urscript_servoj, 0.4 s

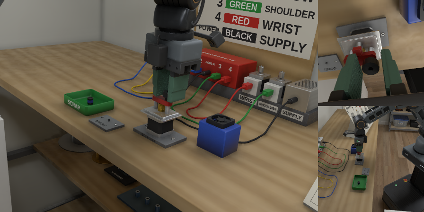R joints 16 35 82 1 62 21, 568 -144 980, 3 0 -100, -60 -80 -2, 29. Torso joints 486. Camera -60 -227 1193, 92 15 -36, 18 -98 7
servoj([0.2792, 0.6024, 1.4357, 0.0088, 1.0795, 0.3606])
rq_move(176)
set_torso([0.486])

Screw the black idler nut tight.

servoj([0.2780, 0.6059, 1.4302, 0.0082, 1.0858, -0.5225])
